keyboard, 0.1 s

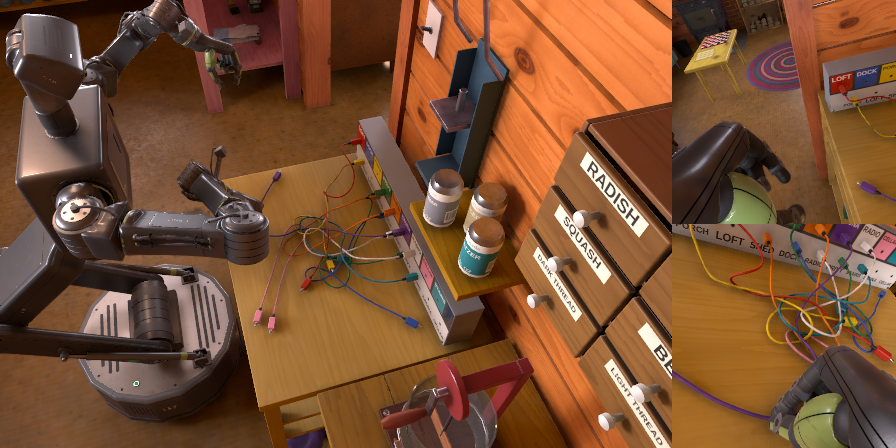R -207 1110 894, 6 98 21, 96 0 -28, 0, tips 14 42 125, 17 51 125, 7 45 63, -10 43 56, -22 41 51. L -273 872 1169, 19 93 -33, -86 0 -51, 12, tips 15 -27 124, 15 -66 125, 6 -43 74, -10 -40 66, -21 -40 59. Base. Camera 1125, 1 78 62, 100 -1 0

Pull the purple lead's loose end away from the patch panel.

R> d1 s2 e1 L> x1
